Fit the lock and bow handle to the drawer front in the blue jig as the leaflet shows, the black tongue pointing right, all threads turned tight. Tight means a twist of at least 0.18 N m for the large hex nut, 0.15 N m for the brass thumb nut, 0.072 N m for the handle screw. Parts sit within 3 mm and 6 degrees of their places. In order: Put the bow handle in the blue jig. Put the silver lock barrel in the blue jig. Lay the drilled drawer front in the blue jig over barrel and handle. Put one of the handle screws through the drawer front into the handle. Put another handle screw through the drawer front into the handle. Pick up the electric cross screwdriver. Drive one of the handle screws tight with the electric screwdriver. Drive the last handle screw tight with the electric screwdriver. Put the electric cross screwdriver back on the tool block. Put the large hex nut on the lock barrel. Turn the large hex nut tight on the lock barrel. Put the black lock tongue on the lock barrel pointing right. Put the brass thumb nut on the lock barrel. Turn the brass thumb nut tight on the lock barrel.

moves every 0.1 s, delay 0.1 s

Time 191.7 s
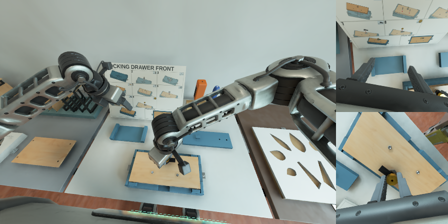C549 R499613286500600500427500432025e566535301 L451586332513594532593500463079e388557275

R500500501500555500500
R500500501500555500500
R500500501499555500500
R501500501500555500500
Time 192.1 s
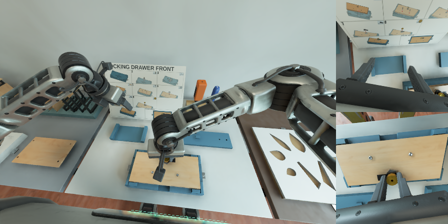C549 R499613286500600500400500506025e567539301 L451586332513594532593500463079e388558275

R501500501500555500500
R501500501500555500500
R501500501500555500500
R501500501500555499500
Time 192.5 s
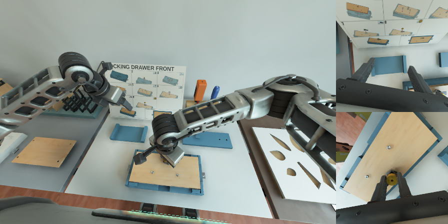C549 R499614286499600500435500576025e569545299 L451586332513594532593500463079e388558275

R501500500500555499500
R502500500500555500500
R502500500500555500500
R502500500499555500500e502511496
